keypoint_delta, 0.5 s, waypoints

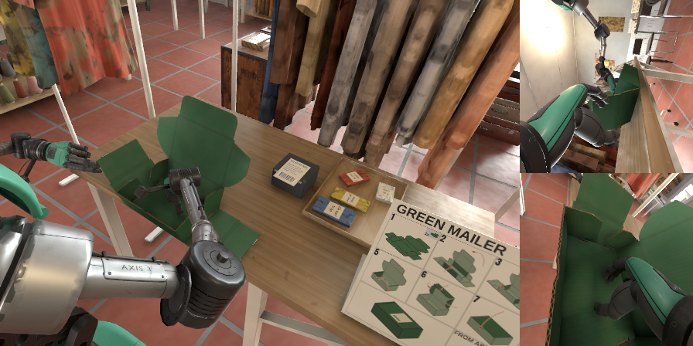R -201 697 621, 1 100 1, -44 0 90, 51, tips 15 12 124, 23 79 125, 6 78 125, -10 41 63, -21 40 57. L -456 641 709, 84 48 26, -52 55 65, 57, tips 15 -11 124, 23 -82 125, 5 -83 125, -10 -40 66, -22 -39 59. Base. Camera 714, 5 66 75, 100 -7 0

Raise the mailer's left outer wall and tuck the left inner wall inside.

R500513497494500510507501483t500508500i501500500m500498500r499501497l500501498 L537491519531501420501475444t500500500i501499500m501499500r500500500l500500500 B500500500
